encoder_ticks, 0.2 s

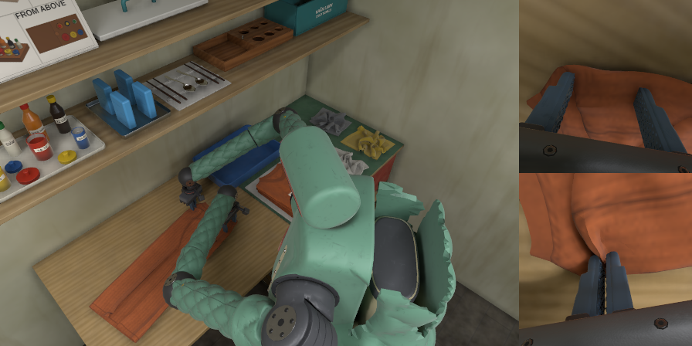R joints 45 67 -75 96 68 -65 -128, 656 -527 16, 1 0 -100, 35 94 0, 4. L joints 51 -18 -98 72 53 -84 75, 455 -461 16, 0 0 -100, 34 94 0, 59. Torso joints 871. Base. Camera 94 573 1440, 15 -69 -71, -98 -21 0
2556,2810,1194,3143,2824,1311,595,4,2632,1843,934,2870,2651,1093,2899,59,871,0,0,2048

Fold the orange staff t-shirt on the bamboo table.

2555,2808,1193,3141,2824,1312,594,0,2630,1845,933,2870,2650,1098,2898,54,870,0,0,2048
